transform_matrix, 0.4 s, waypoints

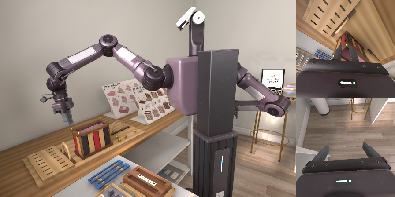R 322 -477 -5, 40 -55 -73, -81 -59 0, 110. L 208 652 196, -5 -12 -99, 93 -37 0, 24. Base. Camera -721 499 542, 92 -28 -27, -31 -95 -6
right matrix: 0.429 -0.808 0.403 0.322 -0.589 -0.589 -0.554 -0.477 0.685 0.000 -0.729 -0.005; gripper: 0.110
left matrix: 0.369 0.928 -0.046 0.208 0.920 -0.372 -0.122 0.652 -0.130 0.002 -0.991 0.196; gripper: 0.024
base: 0.000 0.000 0.000

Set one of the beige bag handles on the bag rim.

right matrix: 0.429 -0.808 0.403 0.322 -0.590 -0.589 -0.553 -0.477 0.684 0.000 -0.729 -0.005
left matrix: 0.719 0.680 -0.142 0.208 0.667 -0.733 -0.131 0.690 -0.193 0.000 -0.981 0.181
